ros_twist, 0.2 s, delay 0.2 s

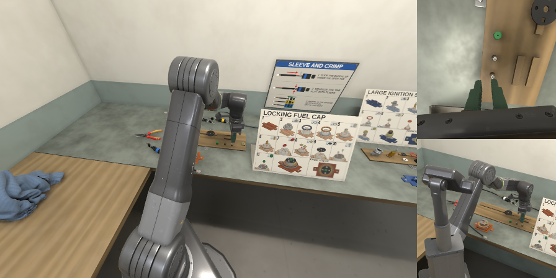R 345 -528 72, 0 0 -100, 83 -55 0, 16. Camera -101 -51 643, 61 -43 -67, -58 -82 0

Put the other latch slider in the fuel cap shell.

twist: {linear: {x: -0.030, y: -0.102, z: -0.058}, angular: {x: 0.03, y: 0.00, z: -0.04}}
gripper: {position: 0.016}
